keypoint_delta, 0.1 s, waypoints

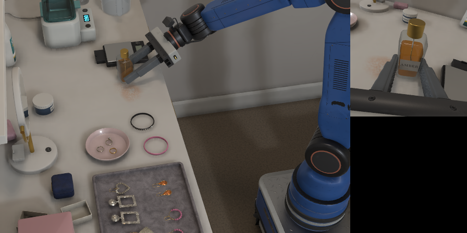R -131 1153 1357, -81 43 -41, -45 -1 89, 43. Camera 1943, 1 70 71, 100 -2 0

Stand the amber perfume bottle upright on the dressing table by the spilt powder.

R500504500495499509505500491
